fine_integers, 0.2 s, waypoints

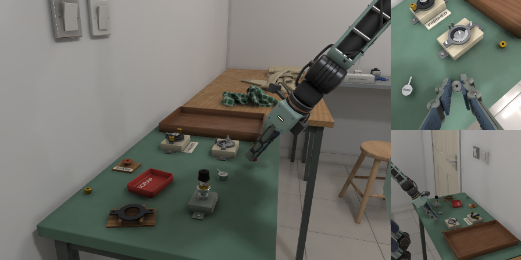R 388 -255 45, 54 -14 -83, -27 -96 -2, 19. Camera 208 522 388, 40 -85 -34, -90 -43 1
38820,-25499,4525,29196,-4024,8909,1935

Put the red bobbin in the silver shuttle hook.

41905,-27359,7039,29201,-4031,8893,1392
